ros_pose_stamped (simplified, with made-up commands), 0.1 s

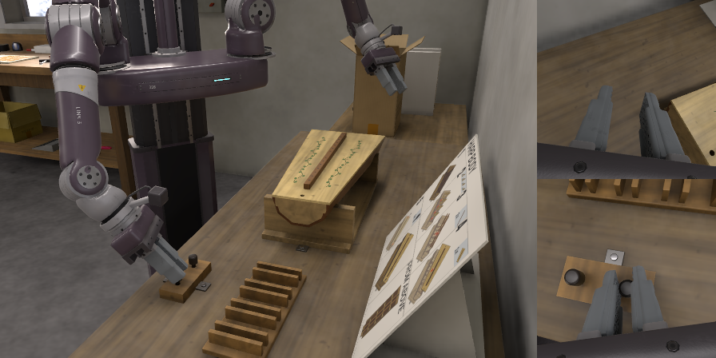R 503 -161 48, 26 54 -80, 90 -44 -1, 15. L 196 571 235, 69 10 -72, 15 -99 0, 30. Base. Camera 1192 -296 516, -83 39 -40, 43 90 -2
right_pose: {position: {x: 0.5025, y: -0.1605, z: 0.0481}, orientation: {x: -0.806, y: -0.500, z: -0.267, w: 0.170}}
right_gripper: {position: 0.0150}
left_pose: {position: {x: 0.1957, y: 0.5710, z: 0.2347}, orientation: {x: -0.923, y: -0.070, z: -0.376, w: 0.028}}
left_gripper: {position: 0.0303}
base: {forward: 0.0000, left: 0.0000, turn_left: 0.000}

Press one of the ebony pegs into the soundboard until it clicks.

right_pose: {position: {x: 0.5031, y: -0.1578, z: 0.0813}, orientation: {x: -0.806, y: -0.501, z: -0.268, w: 0.169}}
right_gripper: {position: 0.0002}
left_pose: {position: {x: 0.1959, y: 0.5709, z: 0.2347}, orientation: {x: -0.923, y: -0.070, z: -0.376, w: 0.028}}
